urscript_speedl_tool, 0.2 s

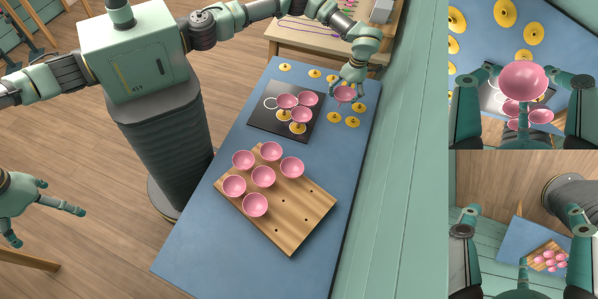R -461 566 206, 0 100 0, 53 0 85, 142, tips 0 -82 147, 71 41 147, -71 41 147. L 423 799 754, 1 100 1, 49 1 -87, 75, tips 0 45 146, 40 -23 146, -40 -23 146. Base. Camera 952, -6 84 54, 100 8 0

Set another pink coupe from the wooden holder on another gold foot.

speedl(in_tool([0.000, 0.000, 0.000, 0.00, 0.00, 0.00]), a=5) # right
rq_move(0) # right
set_thumb([0.000, 0.000, 0.000]) # right
set_index([0.000, 0.000, 0.000]) # right
set_middle([0.000, 0.000, 0.000]) # right
speedl(in_tool([0.001, 0.000, 0.050, 0.00, 0.00, 0.00]), a=5) # left
rq_move(147) # left
set_thumb([0.000, 0.000, 0.000]) # left
set_index([0.000, 0.000, 0.000]) # left
set_middle([0.000, 0.000, 0.000]) # left
set_base([0.000, 0.000, 0.00])
